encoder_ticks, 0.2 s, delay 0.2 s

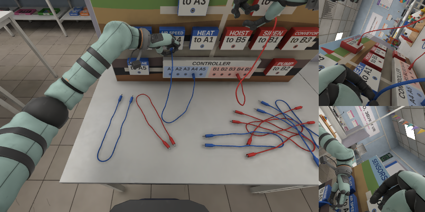R joints 72 83 -29 107 -80 55 137, 542 -190 362, 43 35 -83, 30 81 49, 7, tips 14 25 91, 15 53 92, 5 36 62. L joints 75 27 -33 74 101 -55 -32, 651 -51 209, 37 -46 -81, -10 84 -53, 0, tips 14 -32 90, 16 -46 92, 6 -38 53. Torso joints 178. Base. Head 0 41. Camera 185 -1 505, 59 0 -80, 0 -100 0
2862,2989,1723,3271,1143,2669,3612,7,14,25,91,15,53,92,5,36,62,2898,2356,1675,2885,3201,1417,1685,0,14,-32,90,16,-46,92,6,-38,53,178,0,0,2048,2047,2518

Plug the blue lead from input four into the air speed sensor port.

2864,2986,1720,3266,1141,2671,3609,7,14,25,91,15,53,92,5,36,63,2917,2337,1686,2821,3227,1406,1639,0,16,-41,86,18,-38,86,6,-38,53,177,0,0,2048,2049,2518
